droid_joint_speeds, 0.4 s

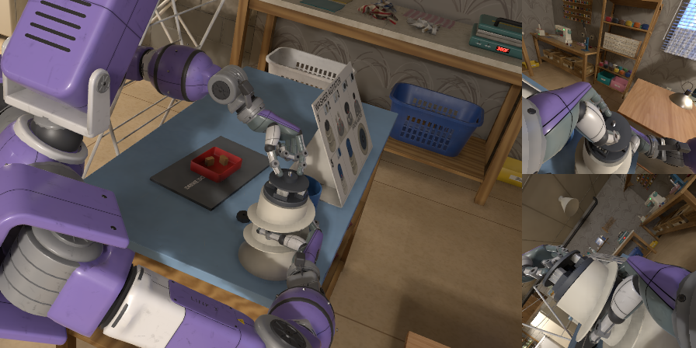R joints 93 25 -97 71 -141 -30 -65, 570 104 116, -25 97 -2, 96 25 10, 96, tips 14 -15 122, 21 105 124, 4 101 127, -13 117 116. L joints 115 63 -83 109 86 -39 63, 565 124 237, 0 -70 -71, -100 0 0, 21, tips 15 -22 125, 15 -70 126, 7 -45 65, -10 -43 57. Torso joints 398. Base. Camera 37 -702 807, 42 75 -52, 91 -39 17

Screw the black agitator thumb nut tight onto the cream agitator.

[0.00, 0.00, 0.00, -0.01, 0.00, 0.00, 0.00, 0.08, 0.000, 0.000, 0.000, 0.000, 0.000, 0.000, 0.000, 0.000, 0.000, 0.000, 0.000, 0.000, 0.15, 0.17, 0.08, -0.10, 0.10, -0.50, -0.50, 0.63, 0.000, 0.019, 0.000, 0.000, -0.020, 0.000, 0.000, 0.002, 0.021, 0.000, 0.005, 0.018, 0.000, 0.000, 0.000, 0.000]
